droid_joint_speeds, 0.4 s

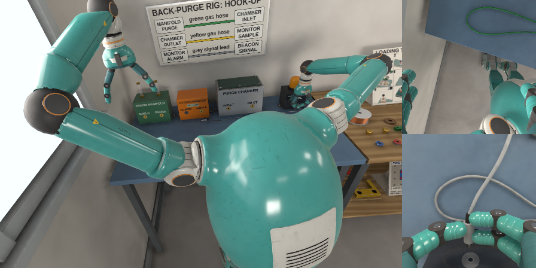R joints 89 94 -89 91 101 -69 -62, 465 -489 43, 4 -2 -100, 21 98 -1, 3, tips 0 -11 129, 12 8 130, -12 10 130. L joints 28 135 23 98 -37 112 -58, 280 338 426, 0 0 -100, 0 -100 0, 126, tips 0 75 145, 12 -74 147, -12 -74 147. Torso joints 458. Base. Camera -389 262 723, 77 -15 -62, -28 -96 -10

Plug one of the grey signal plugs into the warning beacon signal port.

[0.01, -0.12, 0.03, -0.20, 0.03, -0.05, -0.08, 1.00, 0.000, 0.000, 0.000, 0.000, 0.000, 0.000, 0.000, 0.000, 0.000, 0.00, 0.00, 0.00, 0.00, 0.00, 0.00, 0.00, 0.00, 0.000, 0.000, 0.000, 0.000, 0.000, 0.000, 0.000, 0.000, 0.000, 0.000, 0.000, 0.000, 0.000]
